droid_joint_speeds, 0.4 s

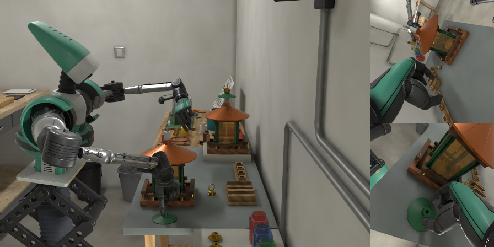R joints 103 70 -113 109 120 -50 -63, 430 -208 43, 0 0 -100, 8 100 0, 28, tips 15 17 124, 15 76 125, 7 44 75, -10 41 66, -22 39 60. L joints 83 79 -69 98 132 -70 -98, 498 293 203, 42 -21 -89, 22 97 -13, 25, tips 15 -19 125, 16 -75 126, 7 -43 74, -10 -40 66, -21 -40 59. Torso joints 226. Base. Camera 573 -1692 700, -4 97 -23, 100 4 -1

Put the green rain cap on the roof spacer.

[-0.08, -0.03, -0.01, -0.04, -0.01, 0.06, -0.05, 0.72, 0.000, 0.000, 0.000, 0.000, 0.000, 0.000, 0.000, 0.000, 0.000, 0.000, 0.000, 0.000, 0.000, 0.000, 0.000, 0.00, 0.00, 0.00, 0.00, 0.00, 0.00, 0.00, 0.74, 0.000, 0.000, 0.000, 0.000, 0.000, 0.000, 0.000, 0.000, 0.000, 0.000, 0.000, 0.000, 0.000, 0.000, 0.000, 0.000, 0.000, 0.000, 0.000]
